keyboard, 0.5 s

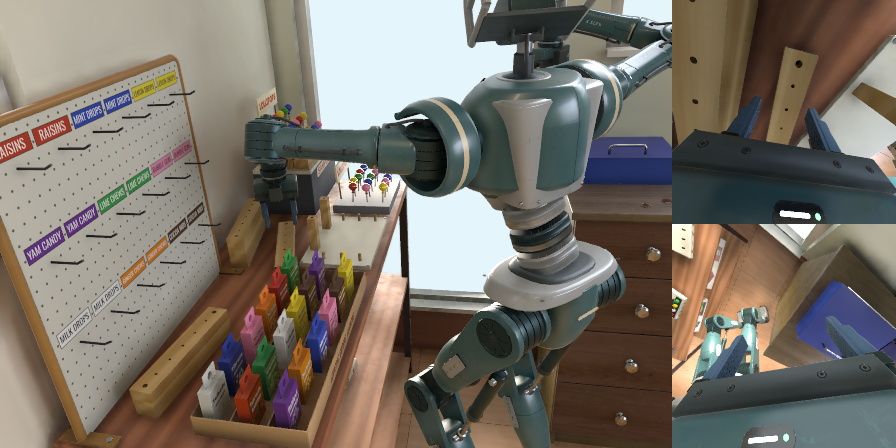R 553 386 1523, 0 100 0, 84 0 54, 110. L -201 622 1316, 1 100 0, 100 -1 5, 62. Base. Camera 686, -4 44 90, 100 9 0

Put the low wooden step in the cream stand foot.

L> d7 f4 s40
